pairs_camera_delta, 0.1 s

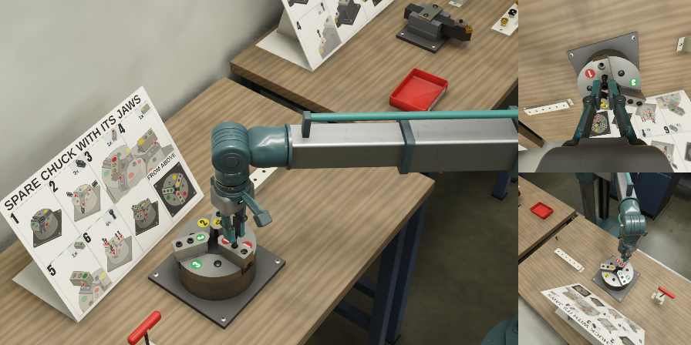R -49 116 1585, 1 70 72, -76 47 -45, 11. Base. Camera 1390, -1 -70 -72

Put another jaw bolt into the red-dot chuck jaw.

position x=+0 y=+5 z=+5 grip=-11
